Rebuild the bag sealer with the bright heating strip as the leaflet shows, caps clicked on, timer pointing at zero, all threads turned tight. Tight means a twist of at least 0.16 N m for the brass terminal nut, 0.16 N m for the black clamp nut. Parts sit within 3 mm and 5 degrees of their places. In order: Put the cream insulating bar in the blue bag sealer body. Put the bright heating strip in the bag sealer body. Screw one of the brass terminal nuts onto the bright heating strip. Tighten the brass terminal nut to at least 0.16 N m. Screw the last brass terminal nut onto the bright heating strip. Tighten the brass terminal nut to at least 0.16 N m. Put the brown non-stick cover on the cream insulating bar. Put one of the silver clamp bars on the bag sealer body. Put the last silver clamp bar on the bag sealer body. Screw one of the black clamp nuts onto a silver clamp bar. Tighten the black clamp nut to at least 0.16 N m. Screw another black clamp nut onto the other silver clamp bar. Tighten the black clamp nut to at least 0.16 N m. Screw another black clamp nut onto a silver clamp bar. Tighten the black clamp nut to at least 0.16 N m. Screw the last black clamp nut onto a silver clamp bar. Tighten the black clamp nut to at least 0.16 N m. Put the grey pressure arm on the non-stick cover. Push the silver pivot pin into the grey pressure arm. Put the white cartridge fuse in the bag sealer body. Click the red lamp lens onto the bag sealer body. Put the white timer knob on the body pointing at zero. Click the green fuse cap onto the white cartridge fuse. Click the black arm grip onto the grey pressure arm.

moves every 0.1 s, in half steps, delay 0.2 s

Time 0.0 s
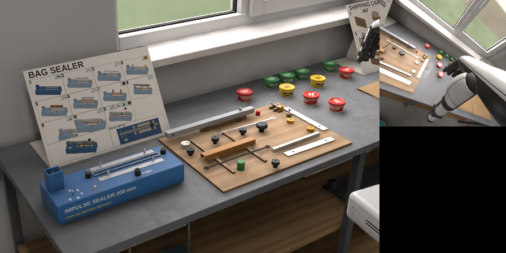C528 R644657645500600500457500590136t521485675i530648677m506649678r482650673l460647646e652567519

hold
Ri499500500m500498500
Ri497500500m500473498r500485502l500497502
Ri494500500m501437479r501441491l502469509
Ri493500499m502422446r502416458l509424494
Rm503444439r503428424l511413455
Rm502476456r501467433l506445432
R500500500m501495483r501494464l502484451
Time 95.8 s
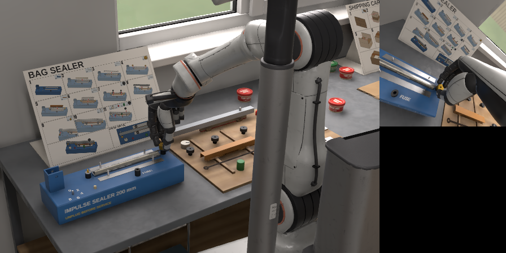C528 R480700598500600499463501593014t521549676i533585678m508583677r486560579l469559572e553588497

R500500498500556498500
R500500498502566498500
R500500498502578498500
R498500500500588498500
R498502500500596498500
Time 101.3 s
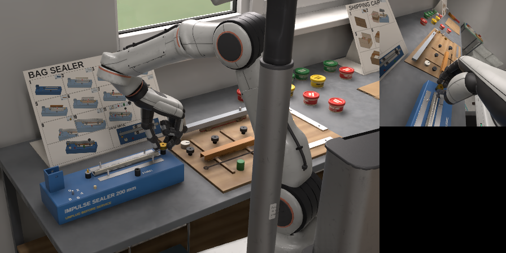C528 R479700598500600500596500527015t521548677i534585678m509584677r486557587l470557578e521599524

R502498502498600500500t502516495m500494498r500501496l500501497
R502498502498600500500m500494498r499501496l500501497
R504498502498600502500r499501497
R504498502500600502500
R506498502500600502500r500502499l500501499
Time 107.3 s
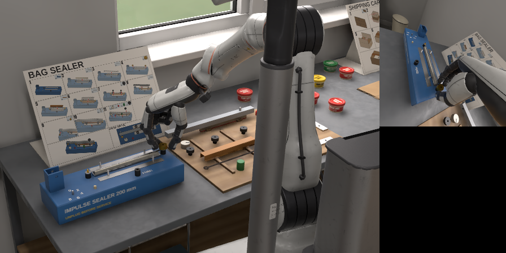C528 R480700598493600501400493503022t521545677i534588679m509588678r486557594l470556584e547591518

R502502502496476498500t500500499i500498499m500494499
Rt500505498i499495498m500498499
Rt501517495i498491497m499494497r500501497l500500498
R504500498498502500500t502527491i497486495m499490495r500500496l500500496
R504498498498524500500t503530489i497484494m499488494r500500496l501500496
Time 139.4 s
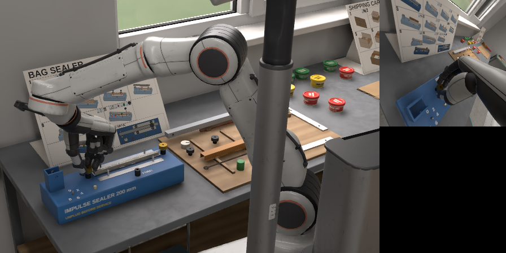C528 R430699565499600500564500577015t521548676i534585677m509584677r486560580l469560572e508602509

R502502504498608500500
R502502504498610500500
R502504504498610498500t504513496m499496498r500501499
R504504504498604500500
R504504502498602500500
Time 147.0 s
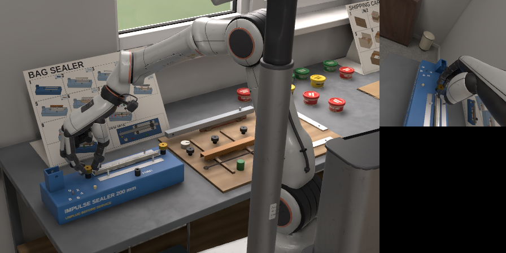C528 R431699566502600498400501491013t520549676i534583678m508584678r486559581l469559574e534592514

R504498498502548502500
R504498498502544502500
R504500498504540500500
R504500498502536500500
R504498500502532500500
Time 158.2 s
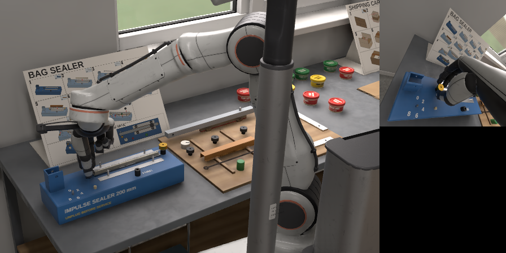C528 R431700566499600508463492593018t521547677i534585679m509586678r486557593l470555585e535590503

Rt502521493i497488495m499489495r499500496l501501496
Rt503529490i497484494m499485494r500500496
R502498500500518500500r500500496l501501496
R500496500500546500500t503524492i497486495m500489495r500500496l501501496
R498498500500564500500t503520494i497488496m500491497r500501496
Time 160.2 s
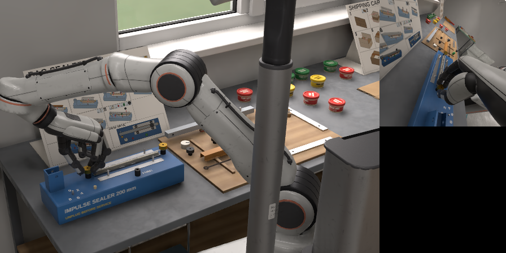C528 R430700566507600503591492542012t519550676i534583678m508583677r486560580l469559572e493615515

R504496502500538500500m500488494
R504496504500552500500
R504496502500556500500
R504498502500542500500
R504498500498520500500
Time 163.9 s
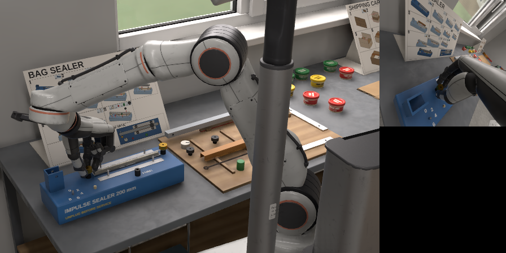C528 R430700565504600506538493592016t521548677i534585679m509585678r486557593l470556584e513598506

R500496500502526500500t503529489i497484494r500500496l501501496
R500496502500546500500t503529489i497483494r500500496l501501497
R500496504500556500500r500500496l501501497
R500496502500552500500r500501496l500501497
R502496500500532500500t507528490i496486495r500501496l500501497
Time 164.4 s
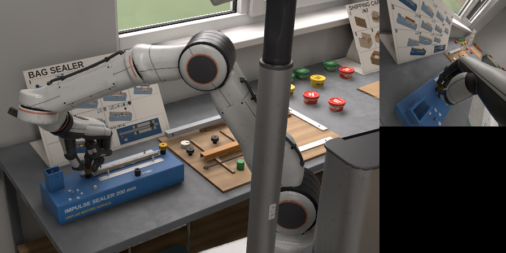C528 R430700565505600506563492577012t519550676i535582678m508583677r486557587l470557578e504604509

hold
Rt510528490m500486494r499501496l500501497
hold
R504496500500508500500
R502496502500536500500t511528490m499486494r500502499l500500498
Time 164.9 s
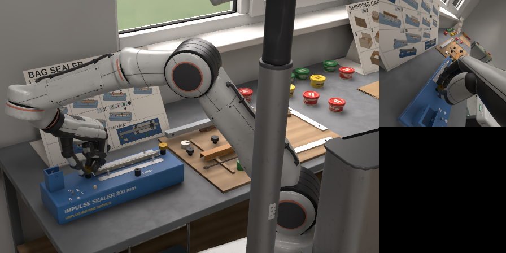C528 R430700565506600505573492568011t517550676i535582678m509584677r486558581l469559574e501607510

R502496502500558500500
R502496500500542500500
Rt512528489i496486494r499502499
hold
Rt513528490m499485493
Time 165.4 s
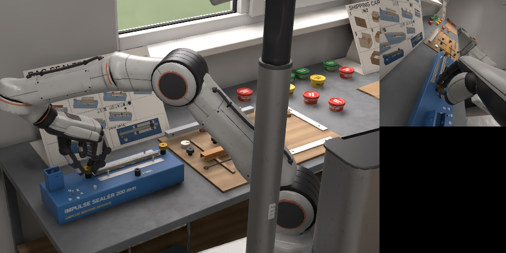C528 R430700566507600503589492544012t517550676i535581678m509584678r486560580l469559572e494614515

Rt509520494i497490496m499489495
Rt503506499i499497499m500497499r500499500
Rt499499500i500501500m500501500
Rt500499500i500501500m500501500
Rt500499500i500502500m500502500
Rt501498500i500502500m500502500
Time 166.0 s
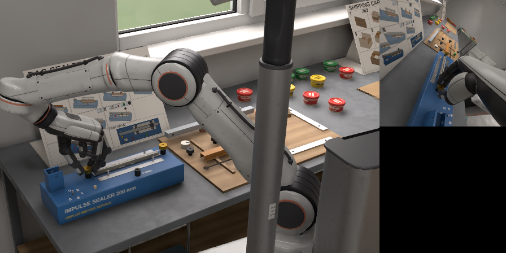C528 R430700566507600503589492544016t516548676i535584678m509586678r486560580l469559572e494614515

Rt502495500i499506500m500505500r500499502l500499502
Rt503495500i499506500m500503500r500498506l500499504
Rt503497501i499505500r500499505l501497508
Rt503499500i499501500r500498509l501499506
Rt502500500r500499507l501499503
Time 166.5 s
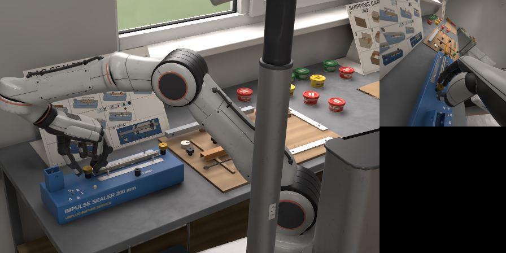C528 R430700565507600503590492544027t520543677i534591678m509590678r486558585l469557578e494614515

Ri500499500r500499506l501500502
Rr500500503l501500502
Rr500500503
Rl500500502
R504494500l500500502
R506474502l500500502
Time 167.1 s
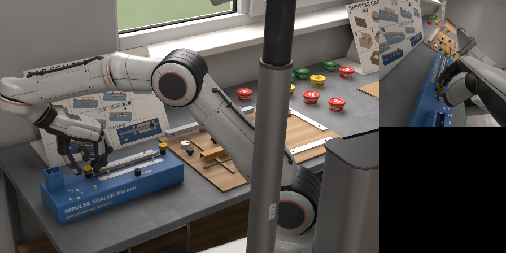C528 R430700565507600503590492544026t521543676i534590678m509590678r486557594l469557582e494614515

R514456507500496500500t500496500i500503500m500503499l501499502
R535460518500484500500t500494500i500506500m500506499
R555476529498474500500m500506500
R566488535498468502500
R570494539500466502500
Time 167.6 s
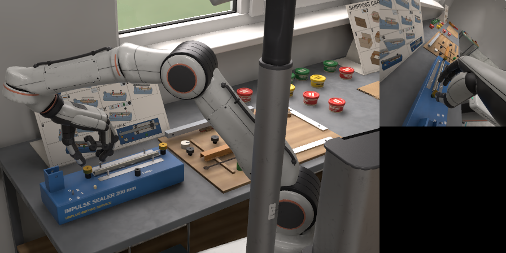C528 R438693571506600503583493556037t521537676i534596678m509596678r486557594l470555584e502607513

R574498540500466502500
R576498540500466500500
R574498538500466500500
R570498537500468502500
R570498539502466502500
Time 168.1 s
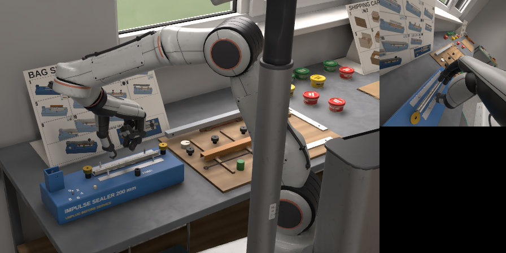C528 R455693580504600503563495578038t521537676i534596678m509596678r486557594l470555584e525594509

R570496541502466500500
R570498539500466500500
R568498537500466502500
R568498537502468502500
R566498537502470500500
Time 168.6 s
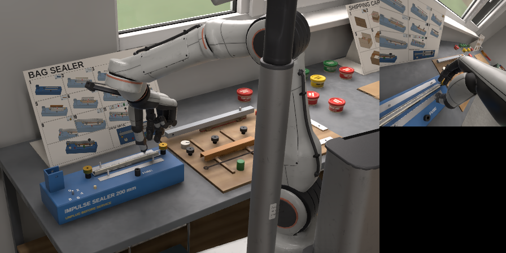C528 R475693592501600503531497595038t521537676i534596678m509596678r486557594l470555584e545588503

R572500541500470500500
R576502544500468500500
R574506542500466502500
R570510541502468502500
R568512541502470500500
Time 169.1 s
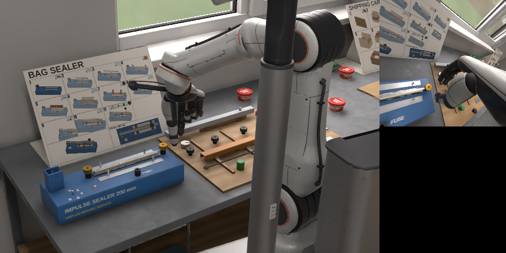C528 R494695603500600501501499600038t521537676i534596678m509596678r486557594l470555584e555588495

R568514539502472500500
R558512533502478500500
R547510528502480500500
R541508524500480500500
R541506522500482500500
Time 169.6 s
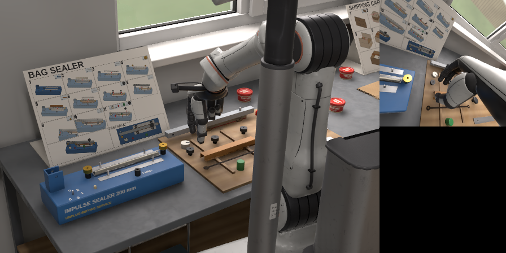C528 R509698611499600501477499597038t521537676i534596678m509596678r486557594l470555584e555588494

R541508524502482500500
R541510522502482498500
R541510522500482498500
R541510524500480500500
R543512526500478500500
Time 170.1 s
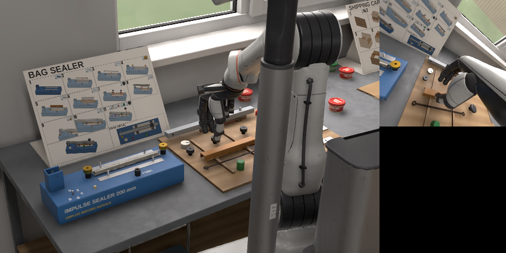C528 R518701617500600500461500592038t521537676i534596678m509596678r486557594l470555584e554588499

R545514526498474500500
R541520522500480500500
R531528517500488500500
R516524507
hold
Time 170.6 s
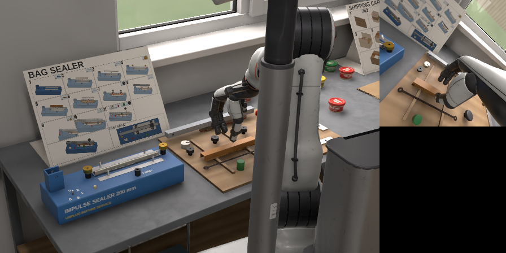C528 R529706623499600499445500583038t521537676i534596678m509596678r486557594l470555584e554589510

hold
R500498498
hold
hold
R498500498
hold
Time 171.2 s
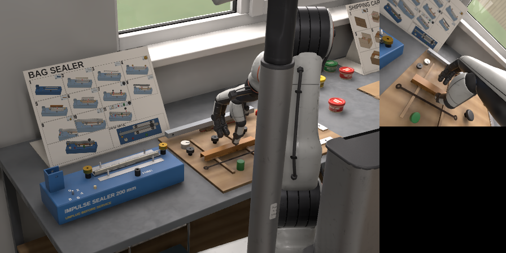C528 R529707623499600499445500583038t521537676i534596678m509596678r486557594l470555584e554589511

hold
R500502500
R500510500
R502520498
R502524498
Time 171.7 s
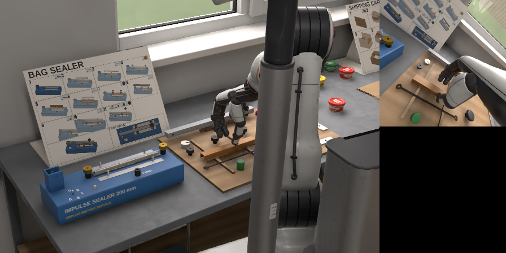C528 R529708623499600499445500583038t521537676i534596678m509596678r486557594l470555584e554589512

R500524498
R500520498
R502518498
R502510500
hold
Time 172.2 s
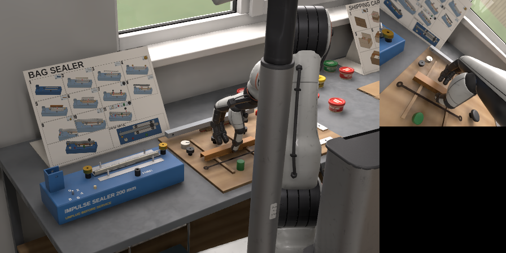C528 R529714623499600499445500583038t521537676i534596678m509596678r486557594l470555584e554590515

hold
R500498498t500503500i500497500m500497500
Rt500505500i500495500m500495500
Ri500495500m500495500
Rt500504500i500495500m500495500
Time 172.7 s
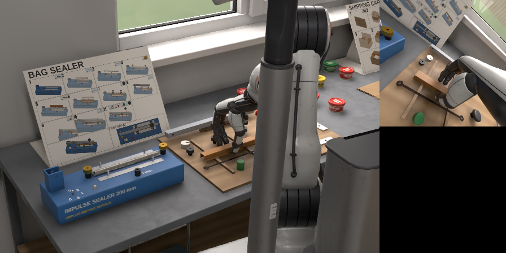C528 R529715623499600499445500583033t521539676i534594678m509594678r486557594l470555584e554590516

Rt500503500i500495500m500495500
Rt500503500i500495500m500495500
Rt500503500i500495500m500495500
Rt500504500i500494500m500495500
Rt500501499i500499499m500499499
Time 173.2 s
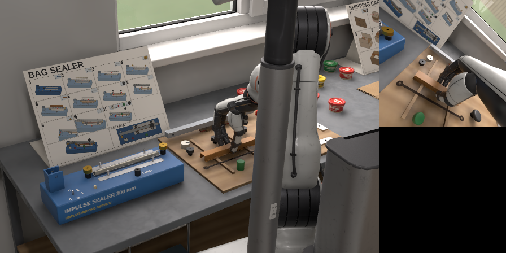C528 R529715623499600499445500583021t521544677i534586678m509586678r486557594l470555584e554590516

Rt501507498i499498498m500498498r500500497l500500498
Rt501512497i499496498m500496498r500500496l501500496
Rt501513497i499495499m499495498r500500496l501501496
R500496500t501511497i499494499r500500496l501501496
R500480500t501511497i499493498m499493497r500500496l501501496
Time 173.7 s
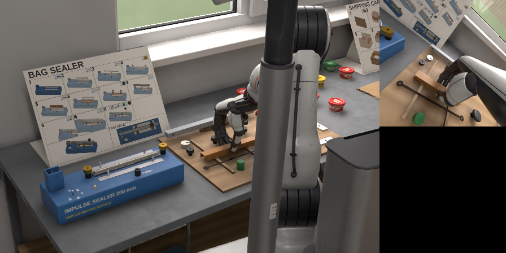C528 R529715623499600499445500583019t521546676i534586678m509586678r486557590l470556581e554590516

R500462500r500501496
R500456498m500494498r500501496l500501497
R500464498r500501496l500501497
R500478498
R502492500r500501496l500501497
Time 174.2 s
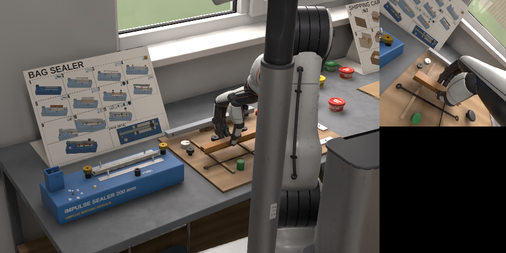C528 R529707623499600500445500583019t521545676i534585678m509586678r486557584l470558576e554589511

hold
hold
R483486489r499502498l500501499
R463472478
R442458467
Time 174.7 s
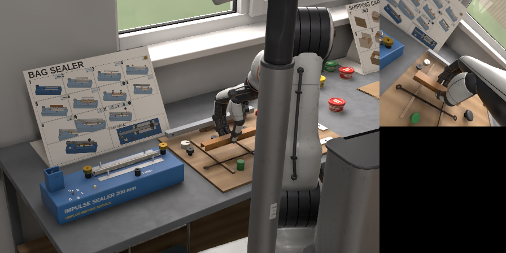C528 R526704622499600499445500583019t521545676i534585678m509586678r486559580l469559572e554589509

R430448459
R422444456
R420446456500500500500
R414462452
R409484448
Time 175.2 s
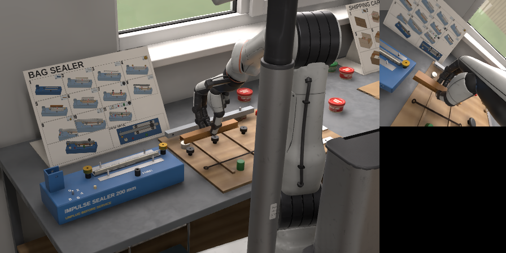C528 R506691611501600500445500584019t521545676i534585678m509586678r486560580l469560572e554588495

R405496447
R405498447
R405498445
R405498445
R407500446
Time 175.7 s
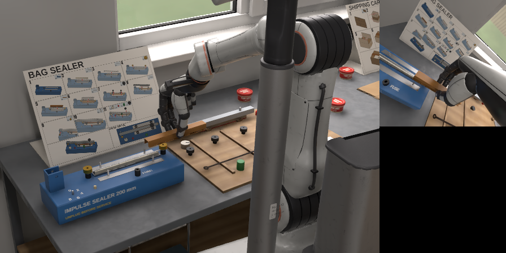C528 R483690598501600500445501584019t521545676i534585678m509586678r486560580l469560572e557588492

R407504446
R409514448
R420522454
R444530467
R471530481
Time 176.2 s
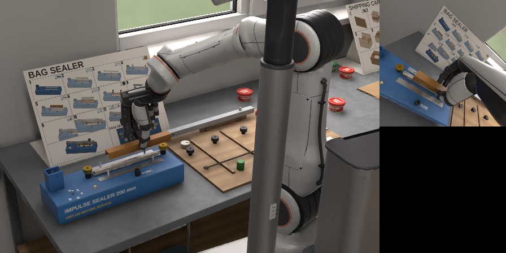C528 R459693585502600500446501584019t521545676i534585678m509586678r486560580l469560572e552588498

R490518492
R500506498
hold
hold
hold
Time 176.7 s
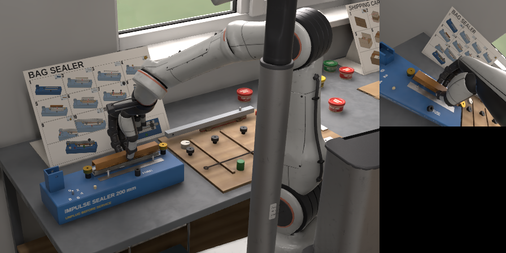C528 R455698582501600500445500584019t521545676i534585678m509586678r486560580l469560572e550588500

hold
hold
R504498502
hold
hold
hold
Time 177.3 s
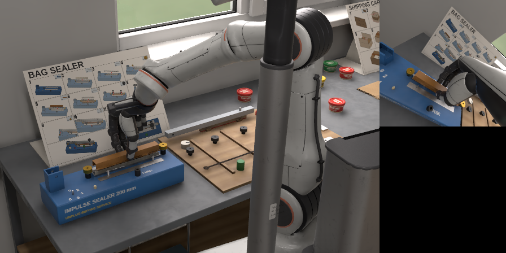C528 R455697583500600500445500584019t521545676i534585678m509586678r486560580l469560572e550588500

R502508500
R502518498
R502520498
R502514500
R502514500
R502514500
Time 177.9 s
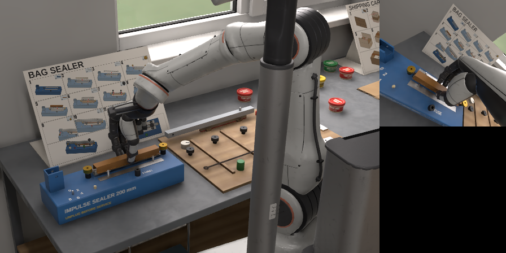C528 R455701582500600500445500584019t521545676i534585678m509586678r486560580l469560572e548588501

hold
R502500500
hold
hold
Rt500506499i499497499m500497499
Rt500499500i500499500m500499500
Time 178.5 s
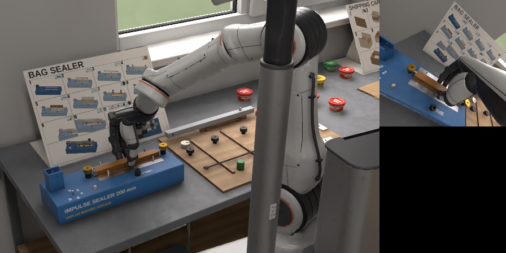C528 R455703582500600500445500584019t521545676i534585678m509586678r486560580l469560572e548588501

Ri500501500m500501500
Rt500499500i500502500m500502500
Rt500499500i500503500m500503500
Rt500498500i500503500m500503500
Rt500492500i500509500m500509500r500500504l501498504
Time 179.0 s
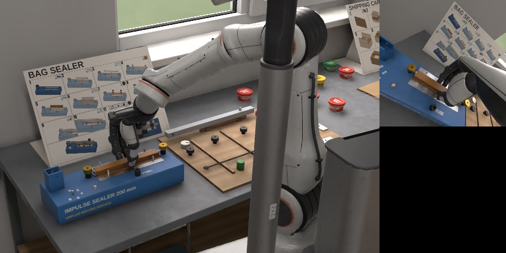C528 R455703582500600500445500584023t521543677i534588678m509588678r486560580l469560572e548588501

R502500500t500494500r500498505l500498504
Rr500498511l501497508
Rl500499505
Rr500499506l500500504
Rr500500503l501500502
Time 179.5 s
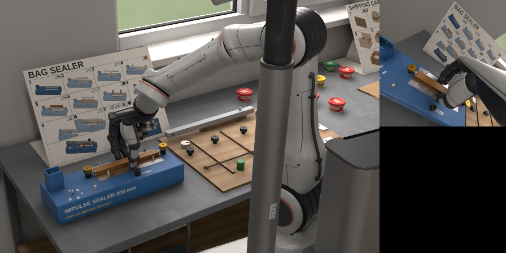C528 R455704582500600500445500584039t521537676i534596678m509597678r486558590l469556580e547588501

Rr500500503l501500502
Rr500500502l501500502
Rl500500502
Rl500499502
hold
R502490500l501499501
R504474502
R514464509
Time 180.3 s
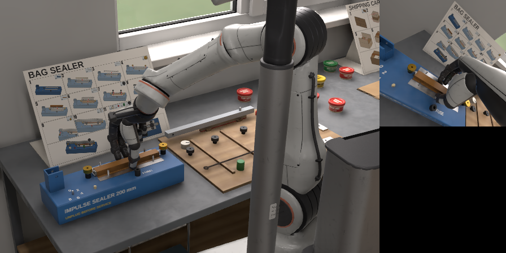C528 R455703582500600500445500584039t521536677i534596678m509597678r486557594l469556584e548588501

R531466521
R539476526
R535490524
R525496517
hold
